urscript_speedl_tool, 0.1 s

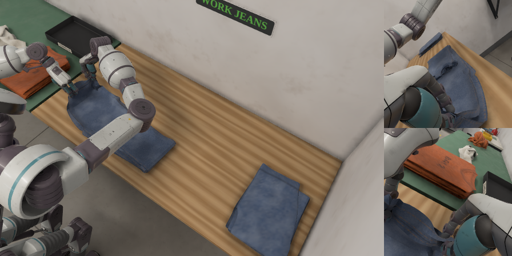R -490 1251 1226, 5 98 -17, -81 14 58, 0, tips 23 52 152, 33 70 154, 6 70 153. L -582 1250 1105, 17 99 0, -81 14 57, 0, tips 21 -52 151, 30 -71 154, 6 -71 153. Base. Camera 1348, 4 81 58, 100 -4 0

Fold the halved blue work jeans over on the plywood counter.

speedl(in_tool([0.000, 0.000, 0.000, 0.00, 0.00, 0.00]), a=5) # right
rq_move(255) # right
set_thumb([0.000, 0.000, 0.000]) # right
set_index([0.000, 0.000, 0.000]) # right
set_middle([0.001, -0.011, -0.002]) # right
speedl(in_tool([0.000, 0.000, 0.000, 0.00, 0.00, 0.00]), a=5) # left
rq_move(255) # left
set_thumb([0.000, 0.000, 0.000]) # left
set_index([0.000, 0.000, 0.000]) # left
set_middle([0.000, 0.000, 0.000]) # left
set_base([0.000, 0.000, 0.00])
